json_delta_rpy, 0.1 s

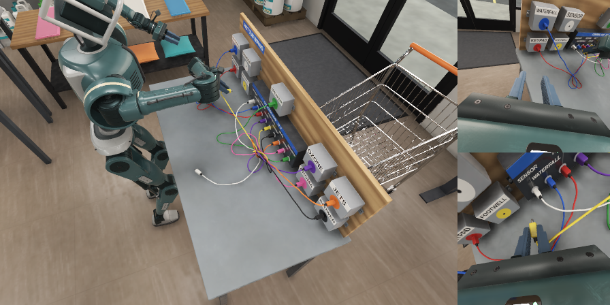R 527 4 969, 65 -10 -75, -34 -92 -17, 14. L 380 378 1050, 80 -38 -46, -43 -90 0, 32. Base. Camera 190 -927 1824, 20 54 -82, 94 -35 1

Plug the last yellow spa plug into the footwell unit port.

{"right": {"position": {"x": 1.4, "y": 3.4, "z": -1.3}, "rotation": {"roll": 0.2, "pitch": -0.3, "yaw": 0.9}, "grip": 0.00}}
